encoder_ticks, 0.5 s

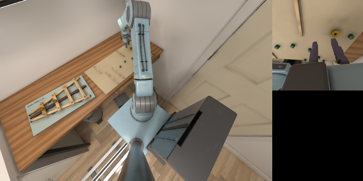R joints 43 50 15 79 -32 61 -59, 566 -340 962, 0 0 -100, 33 -94 0, 33. Torso joints 580. Base. Camera -17 140 1546, 30 -32 -90, -72 -69 0
2534,2619,2224,2952,1689,2746,1377,33,580,0,0,2048

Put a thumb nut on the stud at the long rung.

2576,2686,2244,2867,1650,2773,1202,33,580,0,0,2048
